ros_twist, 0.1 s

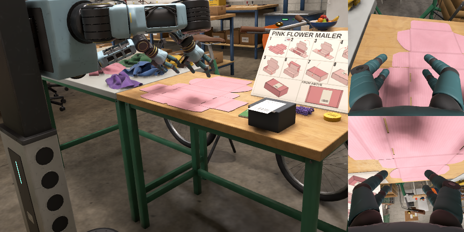R 624 -110 953, 60 4 -80, 3 100 7, 73, tips 19 -44 131, 19 45 131, -19 45 131, -19 -45 131. L 671 132 926, 75 -7 -66, -2 -100 8, 74, tips 19 44 131, 19 -46 131, -19 -46 131, -19 45 131. Base. Camera -448 -1066 1282, 64 69 -35, 71 -70 -7

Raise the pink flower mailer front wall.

right_twist: {linear: {x: 0.180, y: -0.140, z: -0.140}, angular: {x: -0.01, y: -0.25, z: -0.04}}
right_gripper: {position: 0.066}
right_thumb: {thumb_x: 0.000, thumb_y: 0.056, thumb_z: 0.000}
right_index: {index_x: 0.000, index_y: -0.086, index_z: 0.000}
right_middle: {middle_x: 0.000, middle_y: -0.076, middle_z: 0.000}
right_ring: {ring_x: 0.000, ring_y: 0.086, ring_z: 0.000}
left_twist: {linear: {x: 0.100, y: 0.038, z: -0.093}, angular: {x: 0.00, y: 0.00, z: 0.00}}
left_gripper: {position: 0.060}
left_thumb: {thumb_x: 0.000, thumb_y: -0.058, thumb_z: 0.000}
left_index: {index_x: 0.000, index_y: 0.083, index_z: 0.000}
left_middle: {middle_x: 0.000, middle_y: 0.097, middle_z: -0.001}
left_ring: {ring_x: 0.000, ring_y: -0.091, ring_z: 0.000}
cmd_vel: {linear: {x: 0.000, y: 0.000}, angular: {z: 0.00}}
